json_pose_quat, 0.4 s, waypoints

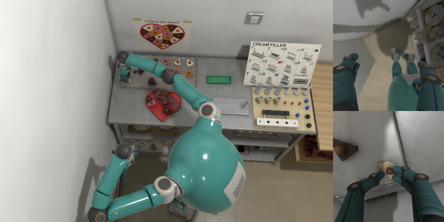R 689 -312 840, 1 0 -100, -17 98 -1, 17, tips 0 -17 145, 12 17 147, -12 17 147. L 309 208 1023, 0 0 -100, 0 -100 0, 126, tips 0 75 145, 12 -74 147, -12 -74 147. Base. Camera -99 534 2661, 22 -38 -90, -86 -51 0
{"right": {"position": [0.689, -0.312, 0.840], "rotation": [0.004, -0.088, 0.996, -0.003], "gripper": 0.017, "thumb": [0.000, -0.017, 0.145], "index": [0.012, 0.017, 0.147], "middle": [-0.012, 0.017, 0.147]}, "left": {"position": [0.309, 0.208, 1.023], "rotation": [0.002, 1.000, 0.002, 0.000], "gripper": 0.126, "thumb": [0.000, 0.075, 0.145], "index": [0.012, -0.074, 0.147], "middle": [-0.012, -0.074, 0.147]}, "base": [0.000, 0.000, 0.000]}

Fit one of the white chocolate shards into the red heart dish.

{"right": {"position": [0.689, -0.312, 0.833], "rotation": [0.004, -0.087, 0.996, -0.003], "gripper": 0.000, "thumb": [0.000, -0.012, 0.146], "index": [0.012, 0.012, 0.147], "middle": [-0.012, 0.008, 0.147]}}
